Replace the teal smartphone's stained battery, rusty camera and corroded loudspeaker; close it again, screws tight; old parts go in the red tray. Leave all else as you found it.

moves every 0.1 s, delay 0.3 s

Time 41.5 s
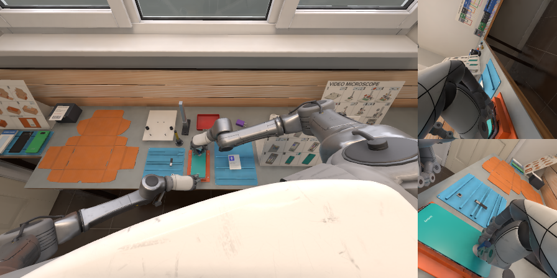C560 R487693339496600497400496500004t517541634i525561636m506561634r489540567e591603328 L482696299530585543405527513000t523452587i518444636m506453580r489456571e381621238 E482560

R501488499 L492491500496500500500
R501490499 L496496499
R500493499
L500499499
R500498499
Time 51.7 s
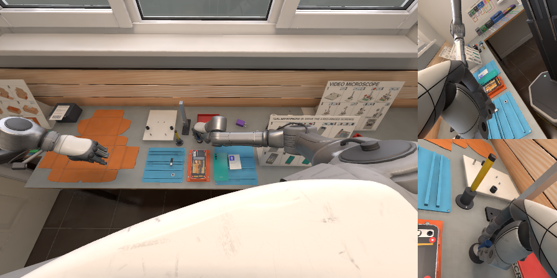C560 R486702366498600498417499555008t517540634i525563636m506564635r489536572e582620316 L399641303517598500402517500000t523452587i519448635m506453580r489456571e348554234 E482560

Rt498488500i500512499m500512500r500505500
Rt498487500i501511499m500511500r500506500
hold
Rm500502500r500503500
hold
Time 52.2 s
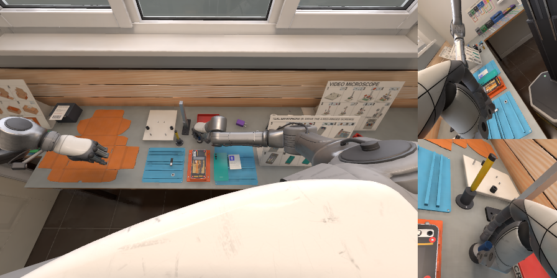C560 R486702366498600498417499555022t516533634i525571636m507572635r489538572e582620316 L399641303517598500402517500000t523452587i519448635m506453580r489456571e348554234 E482560

hold
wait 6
R501496499t499496500i500504500m500504500
R501491499e502494506
R501483500
R500476500
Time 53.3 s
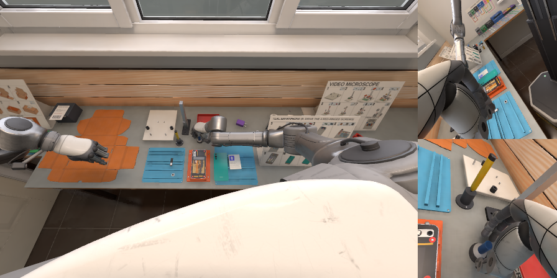C560 R486702366498600498417499555039t514523634i525579635m507579635r489543572e582620316 L399641303517598500402517500000t523452587i519448635m506453580r489456571e348554234 E482560

R497469499
R492464498500500499500
R486460497
R480458496501500499500
R474461496
